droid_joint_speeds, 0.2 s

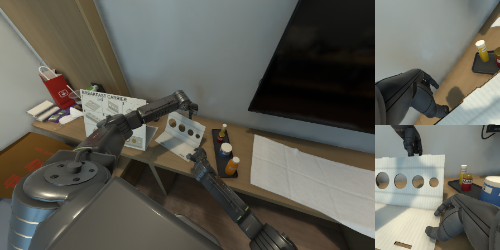R joints 25 -1 -70 76 -19 -46 113, 458 186 12, 15 67 -73, 98 -21 1, 17, tips 17 19 104, 15 59 105, 5 37 61, -8 34 54, -18 33 49. L joints 48 45 -52 85 45 -59 28, 618 273 132, 1 0 -100, -100 9 -1, 26, tips 13 -14 105, 13 -69 106, 5 -37 62, -8 -34 56, -18 -33 50. Torso joints 739. Base. Camera 118 37 658, 59 32 -74, 48 -88 0

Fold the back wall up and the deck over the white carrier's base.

[0.00, 0.00, 0.00, 0.00, 0.00, 0.00, 0.00, 0.81, 0.000, 0.000, 0.000, 0.000, 0.000, 0.000, 0.000, 0.000, 0.000, 0.000, 0.000, 0.000, 0.000, 0.000, 0.000, -0.37, 0.58, 0.12, 0.95, -0.05, -0.12, 0.45, 1.00, 0.008, -0.153, -0.043, 0.015, 0.126, -0.049, 0.000, 0.000, -0.010, 0.000, 0.000, -0.010, 0.003, 0.000, -0.005, -0.001, 0.000, 0.000, 0.00]
